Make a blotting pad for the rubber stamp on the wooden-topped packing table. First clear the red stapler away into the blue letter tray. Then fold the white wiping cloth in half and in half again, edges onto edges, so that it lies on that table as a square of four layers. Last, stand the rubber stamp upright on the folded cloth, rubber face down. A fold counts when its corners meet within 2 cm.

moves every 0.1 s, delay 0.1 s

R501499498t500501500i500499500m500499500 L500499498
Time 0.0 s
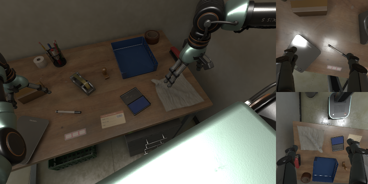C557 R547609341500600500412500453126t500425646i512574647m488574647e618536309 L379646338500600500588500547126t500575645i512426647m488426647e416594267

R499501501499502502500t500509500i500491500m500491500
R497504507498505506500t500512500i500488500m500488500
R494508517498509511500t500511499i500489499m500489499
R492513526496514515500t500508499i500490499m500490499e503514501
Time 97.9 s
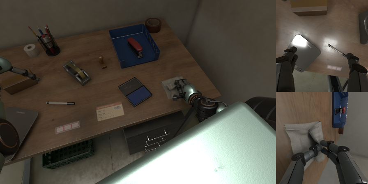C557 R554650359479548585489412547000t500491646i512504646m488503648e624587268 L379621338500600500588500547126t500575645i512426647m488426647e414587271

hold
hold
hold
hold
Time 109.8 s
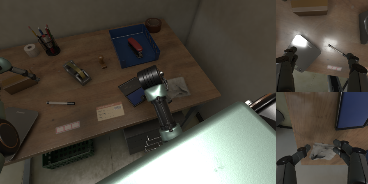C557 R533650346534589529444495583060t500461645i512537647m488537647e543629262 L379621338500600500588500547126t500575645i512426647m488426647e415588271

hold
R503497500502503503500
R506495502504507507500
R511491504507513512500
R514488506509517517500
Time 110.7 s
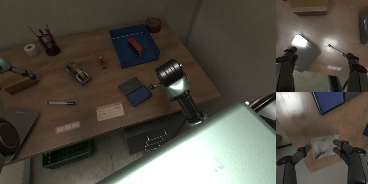C557 R539644350516592536479468592060t500461645i512537647m488537647e574626273 L379621338500600500588500547126t500575645i512426647m488426647e415588271

R513497507495521517500
R514501507489523516500
R515504508484524514500
R515506508482524511500
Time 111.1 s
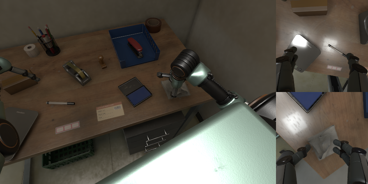C557 R544644353504596527515473595060t500461645i512537647m488537647e602608289 L379621338500600500588500547126t500575645i512426647m488426647e414588271

R514508508481523509500
R513508507480522507500
R511509506483518505500
R508511503488513503500
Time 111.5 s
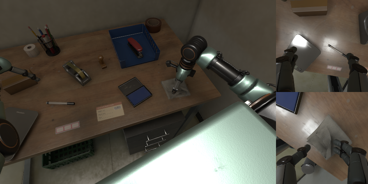C557 R551647356495600499548503587060t500461645i512537647m488537647e607599298 L379621338500600500588500547126t500575645i512426647m488426647e414588271

R504513500493507502500
R502513499497503501500
R498509497
R495504494500500500500
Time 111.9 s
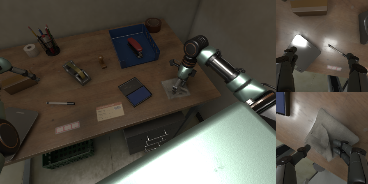C557 R553653357491599487559516579060t500461645i512537647m488537647e603601299 L379621338500600500588500547126t500575645i512426647m488426647e414588270

R494500493
R493499492
R493498492
R492498492
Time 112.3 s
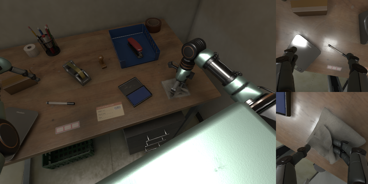C557 R550654355491599487559516579060t500461645i512537647m488537647e602603297 L379621338500600500588500547126t500575645i512426647m488426647e415588271

R491498493499500501500
R490497494
R491496493499499501500
R491495492499498501500
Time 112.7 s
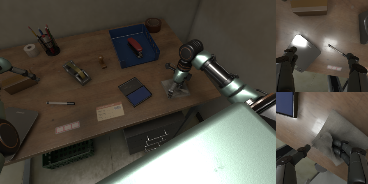C557 R547654353490599486559517579060t500461645i512537647m488537647e600606297 L379621338500600500588500547126t500575645i512426647m488426647e414588271

R491495490499497501500
R492494488499496501500
R495495486499495501500
R497496484499495501500
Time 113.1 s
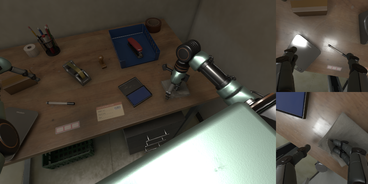C557 R543652349489598484555519581060t500461645i512537647m488537647e598608296 L379621338500600500588500547126t500575645i512426647m488426647e415588271

R500497483499495500500
R502498482499495500500
R502500482499495500500
R502501482500495500500
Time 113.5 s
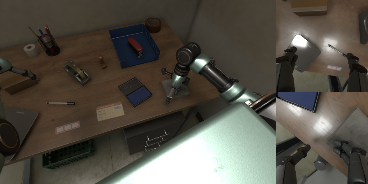C557 R543651342490598482549520585060t500461645i512537647m488537647e601607294 L379621338500600500588500547126t500575645i512426647m488426647e415588271

R500497484505495498500
R497491488512496494500
R493488495518496492500
R488488501521495492500
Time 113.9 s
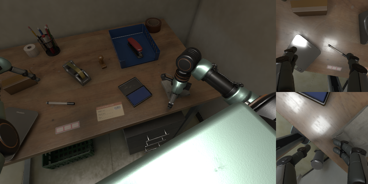C557 R543651337493599486544515589060t500461645i512537647m488537647e604606289 L379621338500600500588500547126t500575645i512426647m488426647e414588271

R486490506521494492500
R484492510521494492500
R483493513521493493500
R485495512518494493500
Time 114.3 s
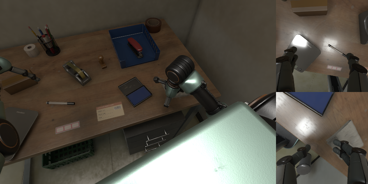C557 R537646340505598519536480591060t500461645i512537647m488537647e586621277 L379621338500600500588500547126t500575645i512426647m488426647e415588271

R489496509513495494500
R494498506509497496500
R498499504505498498500
R500499501502499499500
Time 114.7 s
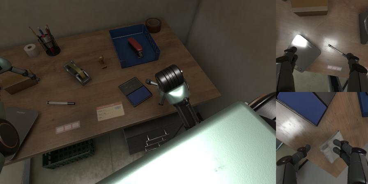C557 R533644345510591539527460587060t500461645i512537647m488537647e565629264 L379621338500600500588500547126t500575645i512426647m488426647e415588271

R500499500
hold
hold
hold
R505501501496497500500
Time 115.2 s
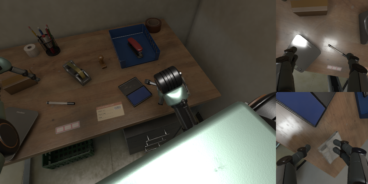C557 R532644345511591541526458587060t500461645i512537647m488537647e563629262 L379621338500600500588500547126t500575645i512426647m488426647e415588271

R509503503491494499500
R515505506486490499500
R518506507483488500500
R521507508480486501500
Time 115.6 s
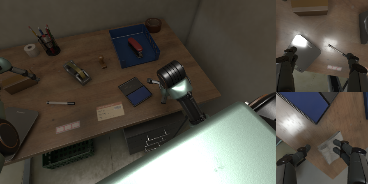C557 R535646346509595531518468593060t500461645i512537647m488537647e576626274 L379621338500600500588500547126t500575645i512426647m488426647e415588271

R522508508477483503500
R520508506479484504500
R516508503485487504500
R510510499490490502500
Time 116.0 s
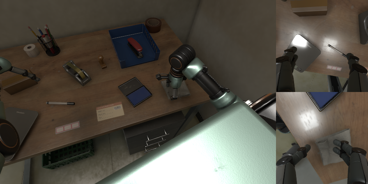C557 R544650349503600502496498600060t500461645i512537647m488537647e594612291 L379621338500600500588500547126t500575645i512426647m488426647e414588270

R505511495495493501500
R502508492
R502504490500499500500
R502500490
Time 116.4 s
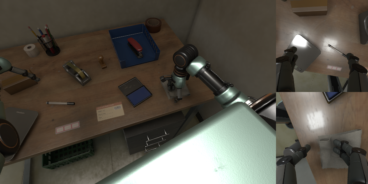C557 R547654348501600493486507599060t500461645i512537647m488537647e597610292 L379621338500600500588500547126t500575645i512426647m488426647e415588271

R502499490
R501499490
R501499490
R502499490
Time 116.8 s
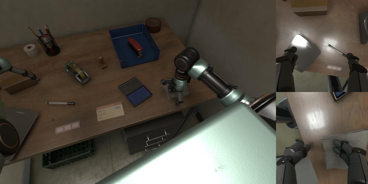C557 R548655344501600493485507599060t500461645i512537647m488537647e600609290 L379621338500600500588500547126t500575645i512426647m488426647e414588271

R502499490
R502500492
R501500494
hold
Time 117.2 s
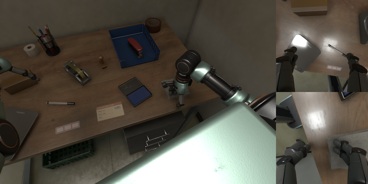C557 R548655341501600493485507599060t500461645i512537647m488537647e603607289 L379621338500600500588500547126t500575645i512426647m488426647e415588271

R500498498
R501495498
R501493497501499500500
R500489498506499501500
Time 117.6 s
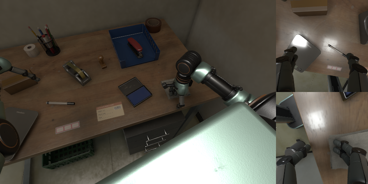C557 R548654340501600493486507599060t500461645i512537647m488537647e604606289 L379621338500600500588500547126t500575645i512426647m488426647e415588271

R499485499513499502500
R495486500516497500500
R489491501514495496500
R485495502511494493500
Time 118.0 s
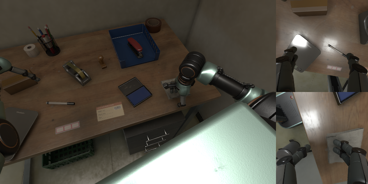C557 R548650340500600505484495599060t500461645i512537647m488537647e611599288 L379621338500600500588500547126t500575645i512426647m488426647e415588271

R483496503510494491500
R484498503509494490500
R484500502507494488500
R485501502506494487500
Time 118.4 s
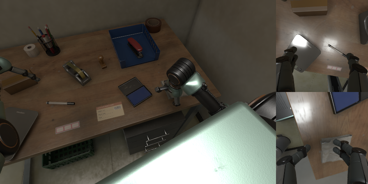C557 R541649343510597523473480594060t500461645i512537647m488537647e589620277 L379621338500600500588500547126t500575645i512426647m488426647e415588271

R484501501505494487500
R486501501504495488500
R488501502504495490500
R493501502503496492500
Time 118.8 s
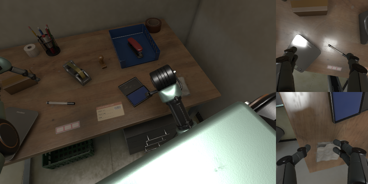C557 R535649344524592531462480590060t500461645i512537647m488537647e557630263 L379621338500600500588500547126t500575645i512426647m488426647e415588271

R497500501502498495500
R499500500
hold
hold
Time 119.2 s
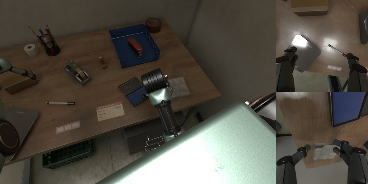C557 R533649345530589534457480588060t500461645i512537647m488537647e546629258 L379621338500600500588500547126t500575645i512426647m488426647e415588271

R500499500t500501500i500499500m500499500
R498498505501505502500t500505500i500495500m500495500
R496498511502511505500
R493497520503518508500t500505500i500495500m500495500
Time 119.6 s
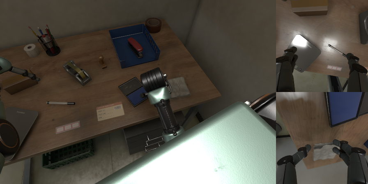C557 R532649347530589534462479590055t500463645i512535647m488535647e546629260 L379621338500600500588500547126t500575645i512426647m488426647e415588271

R490497526503523510500t500502500i500498500m500498500
R488496530503527511500t500506499i500496499m500495499
R489496528503526511500t500502500i500498500m500498500
R492496521503520508500t500505499i500496499m500496499
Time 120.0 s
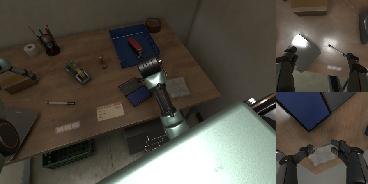C557 R528648357527592528497472596045t500468645i512531646m488530646e546629275 L379621338500600500588500547126t500575645i512426647m488426647e415588271

R495497512502513505500t500499500i500501500m500501500
R497498505501507503500i500501500
R499498502
hold
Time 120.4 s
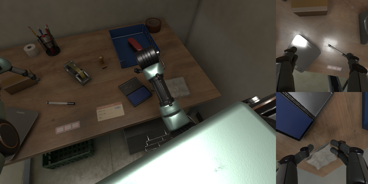C557 R526648362526593525516470594045t500469645i512530646m488530646e545627284 L379621338500600500588500547126t500575645i512426647m488426647e415588271

R500499500
hold
hold
R493496503501502503500
R484491508503504505500
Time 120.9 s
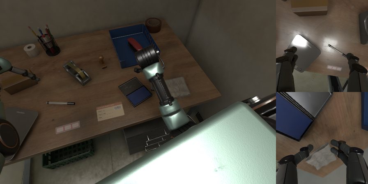C557 R525648363525593525516470594045t500468645i512531646m488531646e545627285 L379621338500600500588500547126t500575645i512426647m488426647e415588271

R472485515504506508500
R463482519505508511500
R456479523506509513500
R453477525506510515500
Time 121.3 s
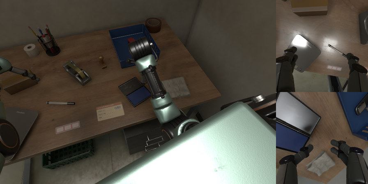C557 R512642370516594529529468590045t500468645i512531646m488531646e537624290 L379621338500600500588500547126t500575645i512426647m488426647e415588271

R453478525505510515500
R455482524504510514500
R454486524503509513500
R455490523503509512500
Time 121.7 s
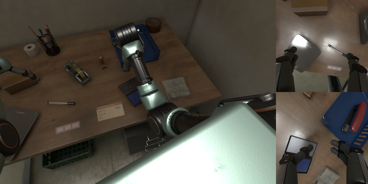C557 R492634381501594534548470582045t500468645i512531646m488531646e526617298 L379621338500600500588500547126t500575645i512426647m488426647e415588270

R456494522502509512500
R457497520501508511500
R458500520500508510500
R459502519500507510500
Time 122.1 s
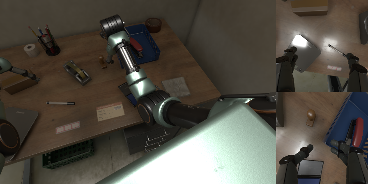C557 R473632391491593536563477575045t500468645i512531646m488531646e517608305 L379621337500600500588500547126t500575645i512426647m488426647e415588270

R461504519500507510500
R463504518499507509500
R472503513499505506500
R482502508500503504500
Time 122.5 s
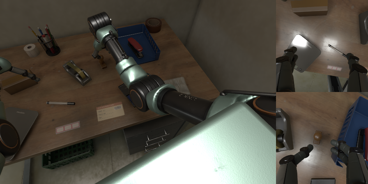C557 R456634399483592535572487568045t500468645i512531646m488531646e511598312 L379621337500600500588500547126t500575645i512426647m488426647e415588270

R491501503500501503500
R496499501
hold
hold
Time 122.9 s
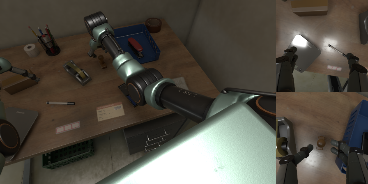C557 R452634401481592535574490567045t500468645i512531646m488531646e509593315 L379621337500600500588500547126t500575645i512426647m488426647e415588270

hold
R499505500501501500500
R497512501
R497518502
R498520502
